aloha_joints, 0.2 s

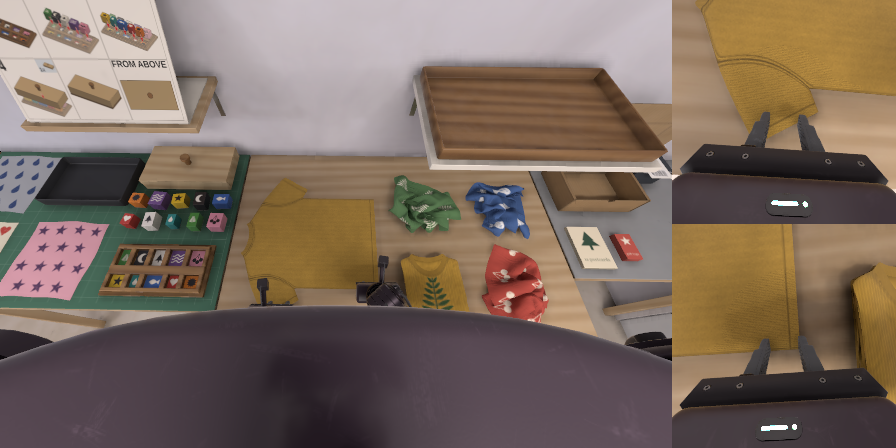R joints -9 33 -58 102 25 -55 42, 318 -109 825, 42 0 -91, 0 -100 0, 40. L joints -46 5 -15 110 16 -38 -1, 258 167 826, 42 0 -91, -1 -100 0, 40. Torso joints 911. Base. Head 0 62. Camera 115 0 1603, 47 0 -88, 0 -100 0
[-0.802, 0.092, -0.269, 1.919, 0.287, -0.671, -0.014, 0.36, -0.161, 0.578, -1.018, 1.787, 0.438, -0.963, 0.735, 0.36, 0.911, 0.000, 0.000, 0.000, 0.002, 1.082]

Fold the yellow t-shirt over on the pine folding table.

[-0.799, 0.092, -0.266, 1.916, 0.283, -0.674, -0.012, 0.36, -0.160, 0.575, -1.018, 1.783, 0.437, -0.964, 0.735, 0.36, 0.911, 0.000, 0.000, 0.000, 0.003, 1.082]
